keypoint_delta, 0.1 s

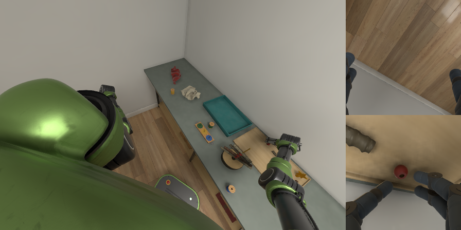R 736 831 317, 6 89 45, -90 -14 40, 29, tips 0 -23 146, 12 23 147, -12 22 147. L -486 783 525, 0 100 0, -53 0 -85, 126, tips 0 75 145, 12 -74 147, -12 -74 147. Base. Camera 876, 0 83 56, 100 0 0

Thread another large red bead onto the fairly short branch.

R500515501495499501505501497t500505500i500495500m500496500 L500500500 B500500500
